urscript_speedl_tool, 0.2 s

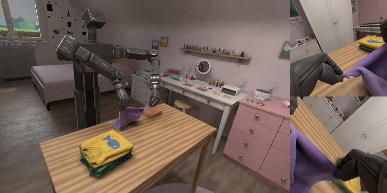R -95 427 833, -10 99 -13, 66 -3 -75, 0, tips 10 29 105, 14 42 105, 3 42 108, -11 39 102, -24 40 92. L 73 448 956, -37 88 -28, -52 6 85, 1, tips 7 -29 105, 15 -41 105, 4 -44 107, -11 -38 102, -23 -40 92. Base. Camera 1387, 3 37 93, 100 -8 0

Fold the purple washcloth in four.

speedl(in_tool([0.020, 0.078, 0.092, 0.05, -0.05, -0.01]), a=5) # right
rq_move(253) # right
set_thumb([0.000, 0.000, 0.000]) # right
set_index([0.000, 0.000, 0.000]) # right
set_middle([0.000, 0.000, 0.000]) # right
set_ring([0.000, 0.000, 0.000]) # right
set_little([0.000, 0.000, 0.000]) # right
speedl(in_tool([-0.059, -0.075, 0.085, -0.09, -0.14, 0.04]), a=5) # left
rq_move(254) # left
set_thumb([0.000, 0.000, 0.000]) # left
set_index([0.000, 0.000, 0.000]) # left
set_middle([0.000, 0.000, 0.000]) # left
set_ring([0.000, 0.000, 0.000]) # left
set_little([0.000, 0.000, 0.000]) # left
set_base([0.000, 0.000, 0.00])
